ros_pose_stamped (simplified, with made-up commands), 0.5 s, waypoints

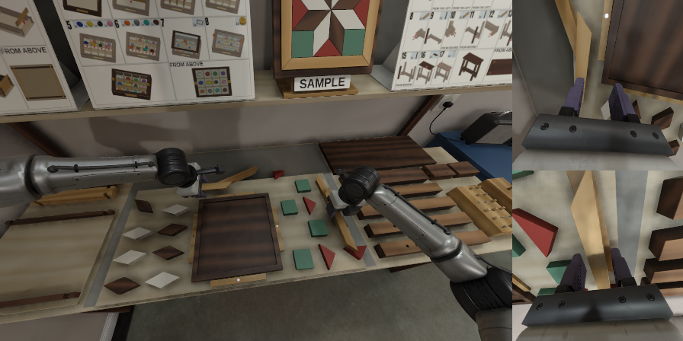R 532 -256 57, 0 0 -100, 21 -98 0, 43. L 542 225 121, 27 -9 -96, -96 -13 -26, 42. Base. Head 5 51. Camera 236 7 617, 63 6 -78, 9 -100 0
right_pose: {position: {x: 0.5321, y: -0.2564, z: 0.0566}, orientation: {x: -0.994, y: -0.105, z: 0.000, w: 0.001}}
right_gripper: {position: 0.0428}
left_pose: {position: {x: 0.5422, y: 0.2253, z: 0.1214}, orientation: {x: -0.740, y: 0.657, z: -0.133, w: 0.055}}
left_gripper: {position: 0.0425}
base: {forward: 0.0000, left: 0.0000, turn_left: 0.000}
head: {pan: 0.088, tilt: 0.889}

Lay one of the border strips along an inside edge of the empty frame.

right_gripper: {position: 0.0148}
left_pose: {position: {x: 0.5422, y: 0.2254, z: 0.1214}, orientation: {x: -0.740, y: 0.657, z: -0.133, w: 0.055}}
base: {forward: -0.0001, left: -0.0001, turn_left: 0.000}
